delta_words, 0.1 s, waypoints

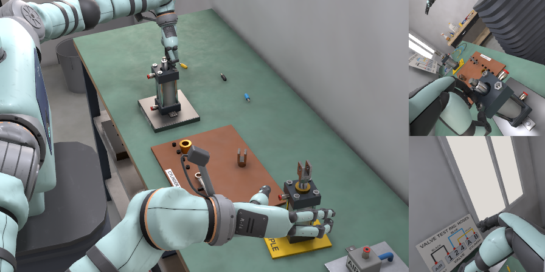R 113 575 566, 56 39 73, 80 -4 -59, 81, tips 13 -10 103, 18 89 104, 3 90 105. L -126 903 1493, 0 100 0, -34 0 94, 12, tips 14 -22 91, 14 -57 92, 5 -36 62. Base. Camera 1066, -2 62 78, 100 3 0

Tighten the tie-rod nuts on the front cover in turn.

R right 0 tipaway 0 L up 40 near 5 cw 1 open 1t500500500i500500500m500500500
